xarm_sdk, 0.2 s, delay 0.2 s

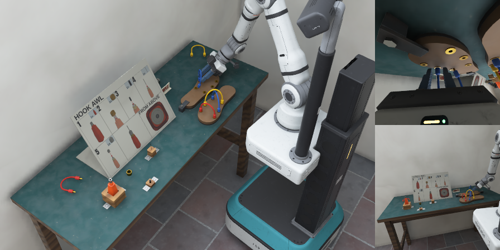R 526 67 40, 38 61 -70, -85 53 1, 27. Base. Camera -571 1290 1486, 48 -49 -73, -73 -69 -2
arm.set_servo_cartesian([525.7, 66.6, 40.0, 179.2, 45.9, -122.6])
arm.set_gripper_position(211)
base.move(0.0, 0.0, 0.0)

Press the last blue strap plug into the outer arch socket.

arm.set_servo_cartesian([494.9, 71.3, 69.6, 179.2, 40.1, -120.4])
